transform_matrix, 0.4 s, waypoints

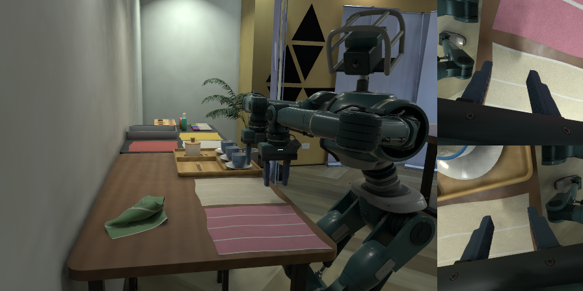R 363 -110 869, 0 -1 -100, -100 0 0, 46. L 366 123 865, -1 0 -100, 100 1 -1, 47. Base. Camera 721 1064 1185, -18 -96 -21, -98 18 2
right matrix: 0.000 -1.000 0.003 0.363 -1.000 0.000 -0.008 -0.110 0.008 -0.003 -1.000 0.869; gripper: 0.046
left matrix: -0.006 1.000 -0.005 0.366 1.000 0.006 0.004 0.123 0.004 -0.005 -1.000 0.865; gripper: 0.047
base: 0.000 0.000 0.000

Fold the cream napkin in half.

right matrix: 0.001 -1.000 0.004 0.363 -1.000 -0.001 -0.007 -0.103 0.007 -0.004 -1.000 0.814
left matrix: -0.006 1.000 -0.005 0.369 1.000 0.006 0.004 0.123 0.004 -0.005 -1.000 0.813
